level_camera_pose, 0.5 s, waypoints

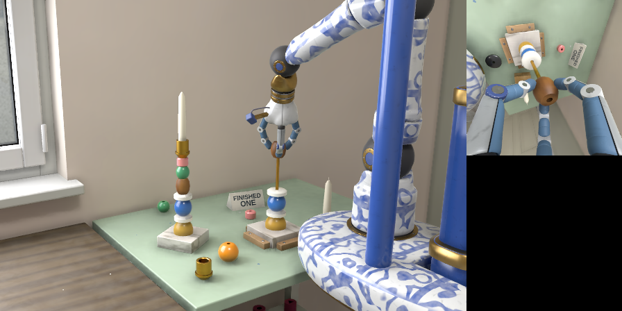R 125 353 1423, 0 94 35, 2 -35 94, 34, tips 0 -23 146, 22 13 146, -22 13 146. Base. Camera 613, 0 26 97, 100 -1 0
R531588606500594535502465594034t500500500i500500500m500500500 B500500500

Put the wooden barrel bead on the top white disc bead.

R531610606500594535501465594019t500512495i485491493m515492493
